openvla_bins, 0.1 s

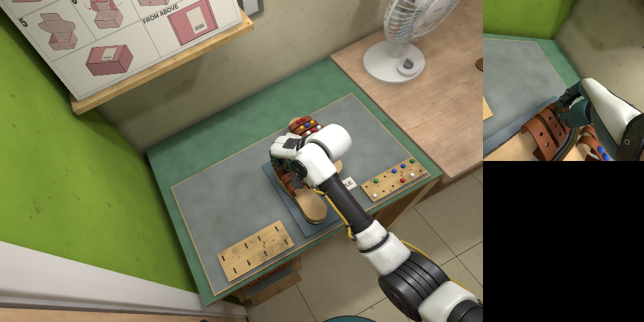R 120 14 849, 12 44 89, -81 -47 35, 5, tips 15 35 124, 24 55 126, 6 56 126, -10 42 60, -22 40 54. Base. Camera 896, -17 -46 -87

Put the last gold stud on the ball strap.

129 128 129 128 128 128 0 128 130 128 127 127 128 128 128 128 128 128 127 128 129 127 128 128 128
